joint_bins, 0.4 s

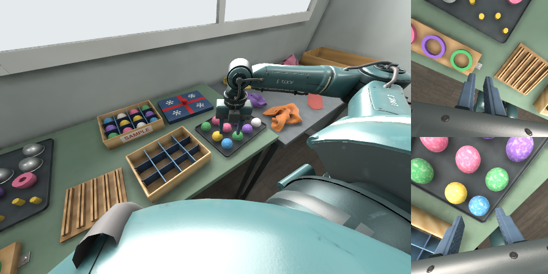R joints 86 71 -86 123 -91 91 -95, 368 -294 96, -1 -1 -100, -55 -84 1, 52. L joints 127 78 -108 112 -76 104 -126, 370 379 224, 0 0 -100, 33 -94 0, 15. Torso joints 414. Base. Head -29 48. Camera 98 -39 460, 58 -33 -74, -49 -87 0

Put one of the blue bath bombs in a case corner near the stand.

122 128 125 130 122 122 130 121 128 128 128 128 128 128 128 34 128 128 128 128 128 128
